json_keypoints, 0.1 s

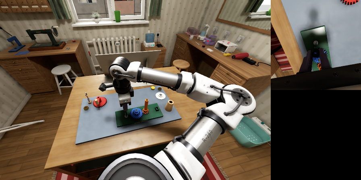R 567 53 120, 0 0 -100, 97 24 0, 21. Base. Head 0 44. Camera 252 0 542, 72 0 -70, 0 -100 0
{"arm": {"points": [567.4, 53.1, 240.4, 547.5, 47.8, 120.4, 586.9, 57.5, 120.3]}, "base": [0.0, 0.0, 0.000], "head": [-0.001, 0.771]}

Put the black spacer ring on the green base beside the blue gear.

{"arm": {"points": [567.4, 53.1, 230.4, 557.5, 50.3, 110.4, 576.9, 55.0, 110.4]}, "base": [0.2, 0.0, 0.000]}
